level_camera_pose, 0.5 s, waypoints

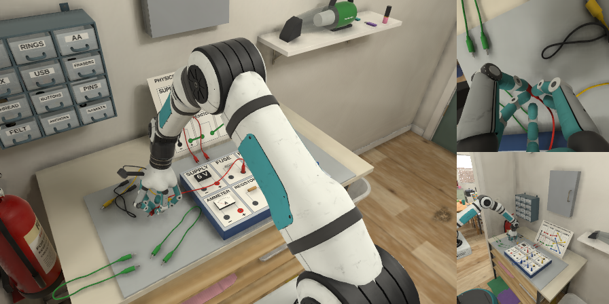R -207 755 659, -18 96 -23, 60 29 74, 36, tips 0 -26 133, 8 -2 139, 15 21 132, -15 21 133, -13 -2 142. Base. Camera 811, 1 63 77, 100 -1 0
R448689415482596477560529574036t500500500i500500500m500500500r500500500l500500500 B500500500

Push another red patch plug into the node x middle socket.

R448688415482596477560529574029i491501494m498497503r502498503l510500494
